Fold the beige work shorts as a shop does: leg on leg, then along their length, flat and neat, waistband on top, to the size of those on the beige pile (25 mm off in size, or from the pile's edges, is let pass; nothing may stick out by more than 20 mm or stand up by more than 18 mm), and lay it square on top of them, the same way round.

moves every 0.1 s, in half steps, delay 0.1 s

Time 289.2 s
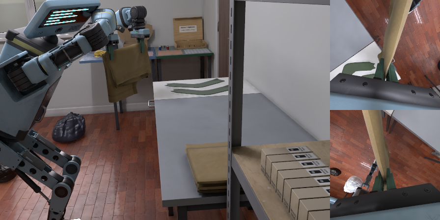C520 R426573667501600500573500432008e424535592 L463573706500600500427500568008e402542748

hold
hold
B501500499
B506498495
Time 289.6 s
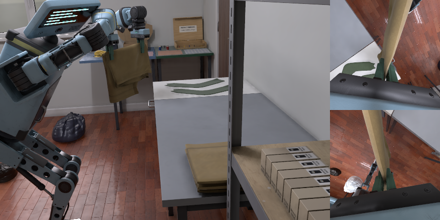C520 R426573667501600500573500432008e424535592 L463573706500600500427500568008e402542748

B514495489
L507502500 B522492481
B530489474
B537487468
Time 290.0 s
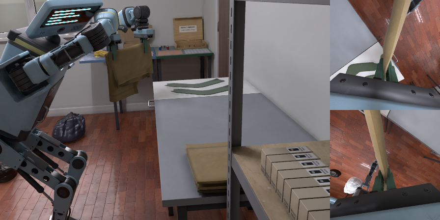C520 R432573662501600500571499429008e428535587 L470573701500600500429500570008e411542744

B543484463
B549481458
B554479454
R501500494 B558478450
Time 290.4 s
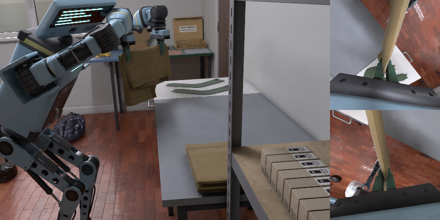C520 R450573648501600500564499423008e441535570 L491573682500600500436500577008e442542728

B561476447
B564475444
B566474443
B566474443
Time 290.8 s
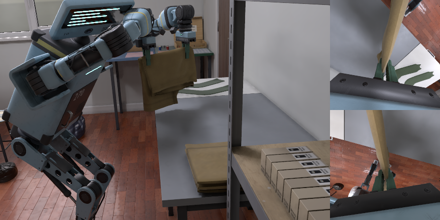C520 R480573615501600500550500413008e456535544 L527573642500600500450500587008e482542699

B565474443
B564475444
B561476447
B558477450
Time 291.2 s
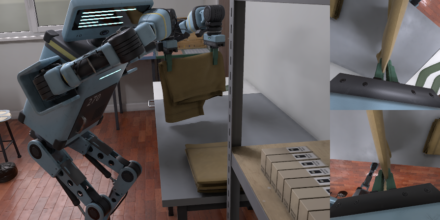C520 R504573579500600500534500406008e468535513 L555573598499600500466500594008e519542662

B554479453
B549482457
B542484463
B536487469
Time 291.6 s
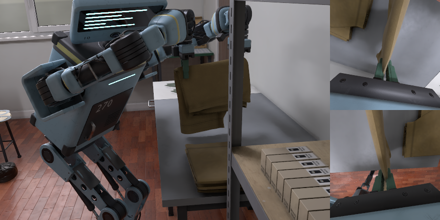C520 R518573546500600500520500402008e473535486 L571574557499600500480500598008e546542626

B529490475
B522492481
B514495488
hold
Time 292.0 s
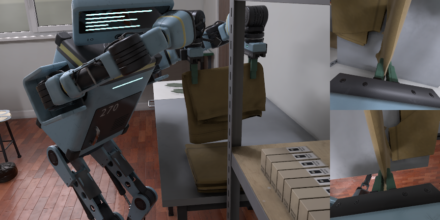C520 R524573527500600500512500401008e474535471 L578574534500600500487500599008e558542604

hold
hold
hold
hold
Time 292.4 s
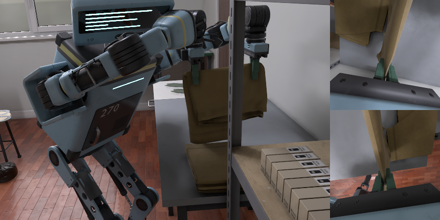C520 R524573526501600500512500401008e474535470 L578573532500600500488500599008e559542602

R502500499500500500500 L502500499
hold
hold
hold
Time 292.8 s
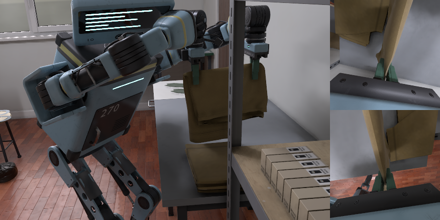C520 R525573525501600500511500401008e475535470 L578573532500600500488500599008e559542602

hold
hold
L500500500
hold
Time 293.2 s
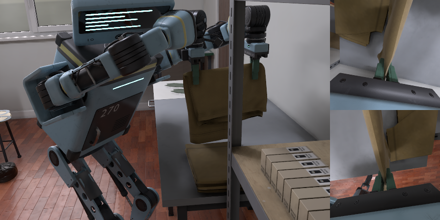C520 R525573525501600500511500401008e475535470 L578573532500600500488500599008e559542602

hold
hold
hold
hold
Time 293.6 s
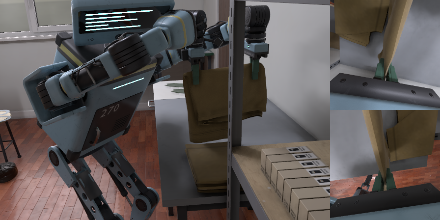C520 R525573525501600500511500401008e475535470 L578573532500600500488500599008e559542602

hold
hold
hold
hold
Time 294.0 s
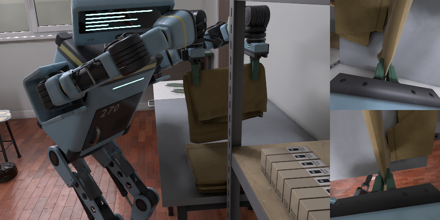C520 R525573525501600500511500401008e475535470 L578573532500600500488500599008e559542602

hold
hold
hold
hold
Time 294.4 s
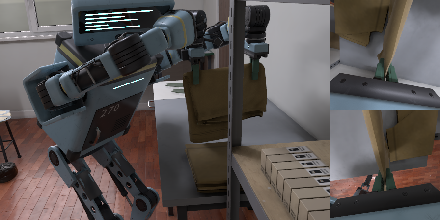C520 R525573525501600500511500401008e475535470 L578573532500600500488500599008e559542602

hold
hold
hold
hold
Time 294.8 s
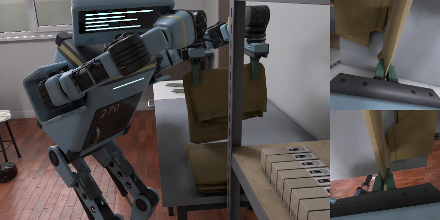C520 R525573525501600500511500401008e475535470 L578573532500600500488500599008e559542602

hold
hold
hold
hold
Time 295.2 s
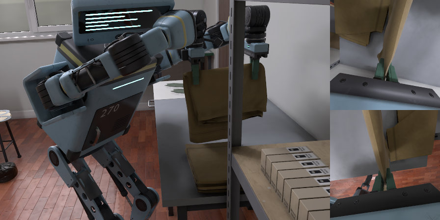C520 R525573525501600500511500401008e475535470 L578573532500600500488500599008e559542602

hold
hold
hold
hold
